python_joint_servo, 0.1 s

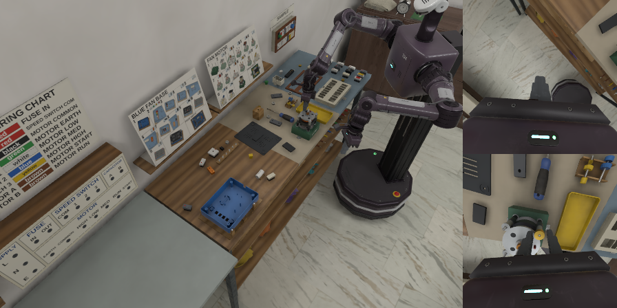R joints 112 4 -136 75 -51 32 -168, 567 -60 145, 0 0 -100, -49 -87 0, 29. L joints 122 65 -120 101 -79 3 120, 512 375 237, 20 6 -98, -7 -99 -8, 0. Torso joints 759. Base. Camera 1080 1348 1440, -3 -65 -76, -99 11 -6
right.servo_j([1.960, 0.075, -2.371, 1.317, -0.891, 0.554, -2.925])
right.gripper.move(0.029)
left.servo_j([2.123, 1.129, -2.086, 1.764, -1.387, 0.052, 2.087])
left.gripper.move(0.000)
torso.move(0.759)
base.move(0.000, 0.000, 0.000)

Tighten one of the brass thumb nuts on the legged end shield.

right.servo_j([1.962, 0.085, -2.368, 1.327, -0.886, 0.545, -2.923])
right.gripper.move(0.000)
